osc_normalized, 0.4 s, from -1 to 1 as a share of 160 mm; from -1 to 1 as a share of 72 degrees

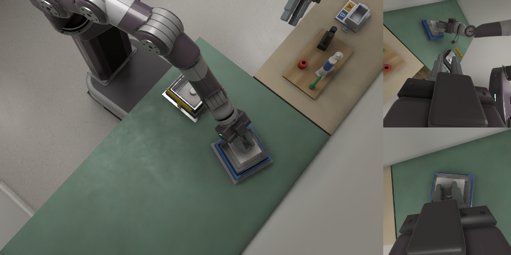R 677 -146 98, 71 -9 -70, -13 -99 -1, 25. L 563 185 296, 11 -87 -47, -76 -38 53, 22. Base. Camera 684 -482 1314, -14 22 -96, 80 60 2

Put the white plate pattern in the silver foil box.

[0.003, -0.005, -0.079, 0.000, 0.000, 0.000, 0.60, 0.000, 0.000, 0.000, 0.000, 0.000, 0.000, 0.53, 0.000, 0.000, 0.000]
